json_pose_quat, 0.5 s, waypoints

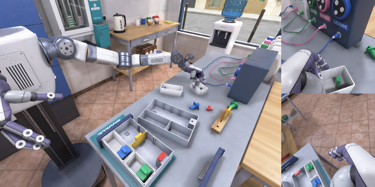R 433 44 1171, 39 73 -56, 67 -64 -36, 96, tips 15 -12 123, 21 106 124, 4 106 125, -13 107 122, -28 104 102. L 511 791 935, 55 -21 -81, -36 -93 0, 40, tips 15 -9 125, 15 -84 126, 6 -44 75, -10 -40 66, -21 -39 60. Base. Camera 744 38 1424, -55 56 -62, 71 70 -1
{"right": {"position": [0.433, 0.044, 1.171], "rotation": [0.324, -0.841, -0.270, -0.338], "gripper": 0.096, "thumb": [0.015, -0.012, 0.123], "index": [0.021, 0.106, 0.124], "middle": [0.004, 0.106, 0.125], "ring": [-0.013, 0.107, 0.122], "little": [-0.028, 0.104, 0.102]}, "left": {"position": [0.511, 0.791, 0.935], "rotation": [0.057, 0.935, -0.174, 0.304], "gripper": 0.040, "thumb": [0.015, -0.009, 0.125], "index": [0.015, -0.084, 0.126], "middle": [0.006, -0.044, 0.075], "ring": [-0.010, -0.040, 0.066], "little": [-0.021, -0.039, 0.060]}, "base": [0.000, 0.000, 0.000]}

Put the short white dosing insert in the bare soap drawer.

{"left": {"gripper": 0.019, "thumb": [0.016, -0.022, 0.124], "index": [0.016, -0.070, 0.125], "middle": [0.006, -0.044, 0.072], "ring": [-0.010, -0.040, 0.063], "little": [-0.020, -0.039, 0.057]}}
